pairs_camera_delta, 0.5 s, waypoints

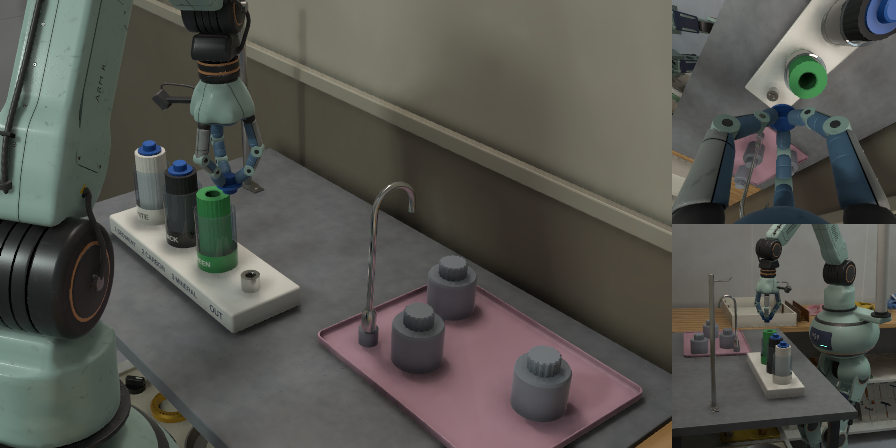R -163 -76 1383, 2 89 45, 62 -37 70, 16, tips 0 -17 146, 11 7 145, -16 8 145. Base. Camera 1647, 0 -87 -49

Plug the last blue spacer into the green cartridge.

position x=-32 y=-7 z=+39 rotation rx=+0.3 ry=-0.2 rz=+0.2 grip=-15 thumb thumb_x=-1 thumb_y=+15 thumb_z=-7 index index_x=-12 index_y=-8 index_z=-7 middle middle_x=+16 middle_y=-14 middle_z=-11 | base forward=-1 left=+0 turn_left=+0.0
